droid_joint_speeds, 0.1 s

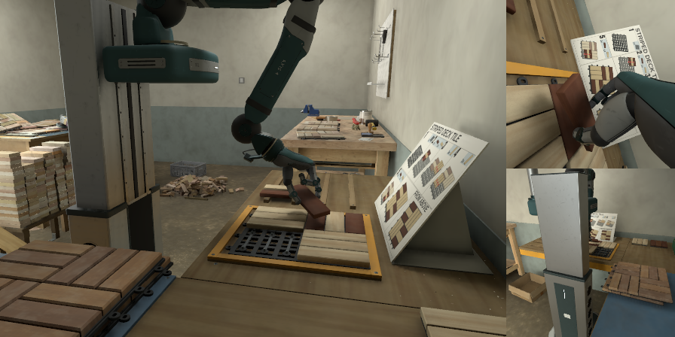R joints -10 79 131 -81 -27, 413 61 88, 33 -22 -92, 84 52 18, 26, tips 15 18 124, 15 74 125, 6 45 63. Torso joints 918. Base. Camera 483 -857 366, -22 95 -22, 97 23 0

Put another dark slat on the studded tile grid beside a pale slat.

[0.86, 0.14, 0.08, -0.27, 0.24, 0.89, 0.000, 0.000, 0.000, 0.000, 0.000, 0.000, 0.000, 0.000, 0.000, 0.000, 0.000, 0.000, 0.00]
